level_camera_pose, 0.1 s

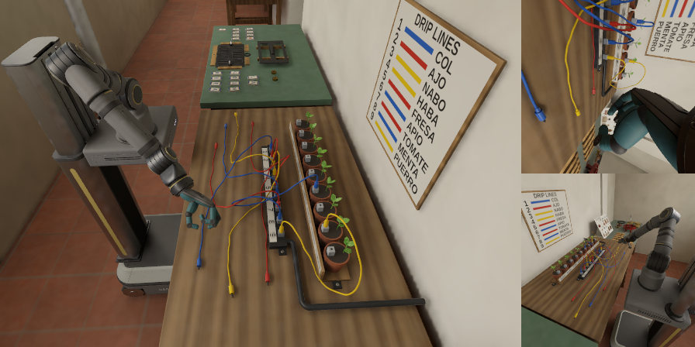R -157 659 457, 1 64 -77, 100 6 7, 12, tips 14 22 90, 14 57 91, 5 37 62. Base. Camera 1613, 0 70 71, 100 0 0
R461665364501564423600506507012t500500500i500500500m500500500 B500500500

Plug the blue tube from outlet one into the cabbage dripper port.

R457675356499564423600507505012t499500500i500501500
